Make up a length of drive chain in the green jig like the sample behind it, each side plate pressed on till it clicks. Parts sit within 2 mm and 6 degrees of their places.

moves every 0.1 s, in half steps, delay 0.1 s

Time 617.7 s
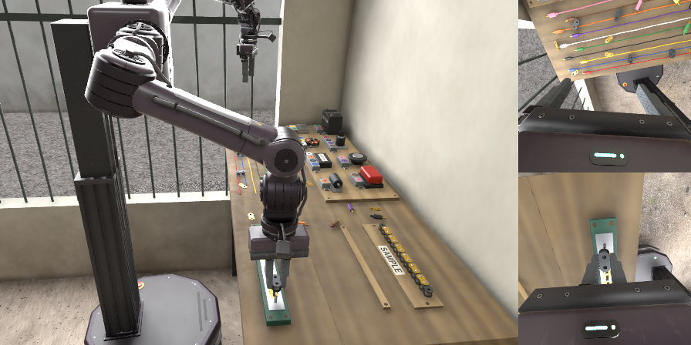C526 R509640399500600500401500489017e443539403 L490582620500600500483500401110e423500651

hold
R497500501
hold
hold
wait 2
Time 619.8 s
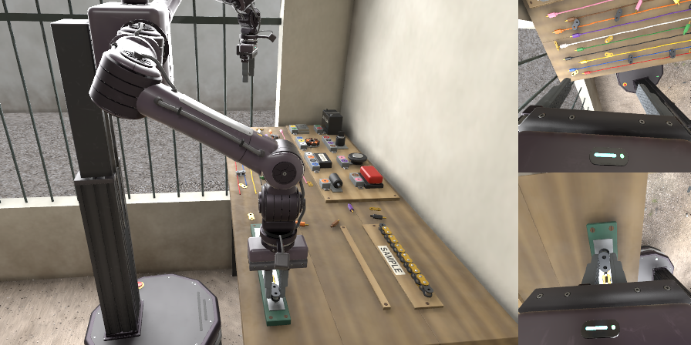C526 R509645399500600500401500489017e444539403 L490582620500600500483500401110e423500651

R497508503
R497506501
hold
R497498501
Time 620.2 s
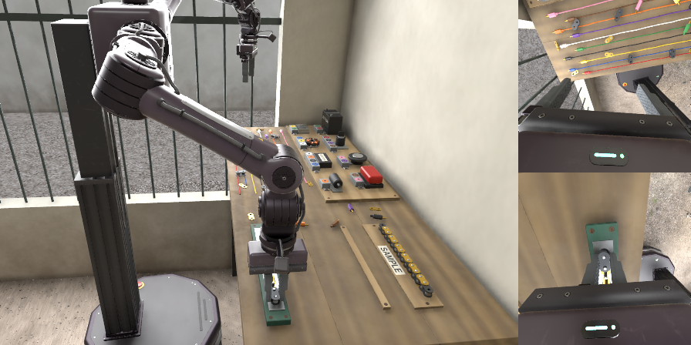C526 R509647399500600500401500489017e445539403 L490582620500600500483500401110e423500651

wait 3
R497498501500502500510
R497498501500502500508
R497498501500500500500
hold
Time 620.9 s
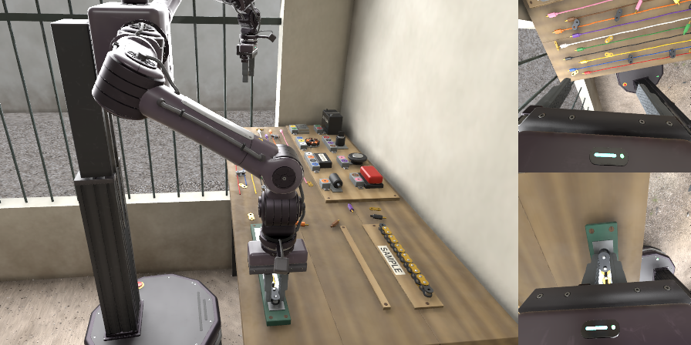C526 R509647399500600500401500489017e445539403 L490582620500600500483500401110e423500651

hold
hold
R499486502
R499464502
